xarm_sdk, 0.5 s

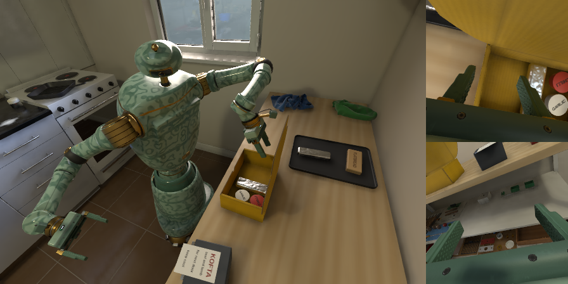R 219 -516 18, 89 40 -22, 37 -91 -19, 110. L 551 94 128, 47 9 -88, 21 -98 1, 64. Base. Camera 770 -485 670, -50 59 -63, 80 60 -7
right.set_servo_cartesian([218.9, -516.4, 17.6, -138.9, -72.9, -17.9])
right.set_gripper_position(850)
left.set_servo_cartesian([551.2, 93.8, 128.2, 179.4, -28.4, 12.2])
left.set_gripper_position(497)
base.move(0.0, 0.0, 0.0)

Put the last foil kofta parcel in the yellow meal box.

right.set_servo_cartesian([218.9, -516.3, 17.6, -139.0, -72.9, -17.8])
left.set_servo_cartesian([537.0, 212.4, 123.0, 179.7, -24.9, 13.0])
left.set_gripper_position(559)
base.move(0.2, -0.1, 0.0)
